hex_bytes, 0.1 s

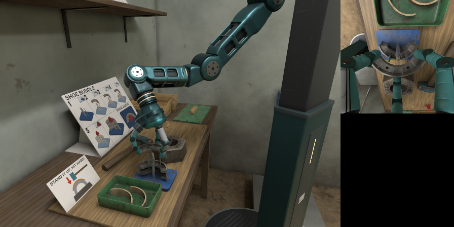R -63 366 652, 2 100 3, -66 -1 75, 66, tips 0 -46 152, 40 23 153, -28 16 157. Base. Camera 501, -1 35 94, 100 2 0

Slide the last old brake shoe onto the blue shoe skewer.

809801824800800800A6D800800800800800800800800800800800800
